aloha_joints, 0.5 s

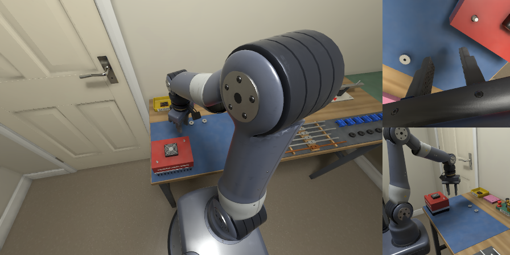R joints -18 18 100 0 63 -31, 409 111 113, -1 -1 -100, -75 66 0, 38. Torso joints 408. Base. Camera 14 141 624, 60 -10 -80, -17 -99 0
[-0.308, 0.309, 1.739, -0.003, 1.100, -0.540, 0.35, 0.408, 0.000, 0.000, 0.000]

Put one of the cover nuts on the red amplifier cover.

[-0.144, 0.559, 1.580, -0.005, 0.999, -1.293, 0.35, 0.408, 0.000, 0.000, 0.000]
